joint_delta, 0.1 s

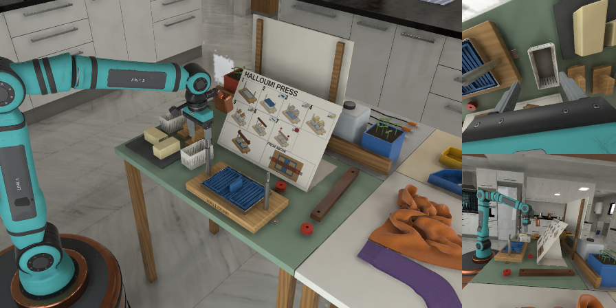R joints -1 1 104 0 74 -17, 662 6 110, 2 -1 -100, -30 95 -1, 78. Camera 242 -1135 913, 35 73 -59, 90 -43 0

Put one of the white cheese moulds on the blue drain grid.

R485499520500489515500
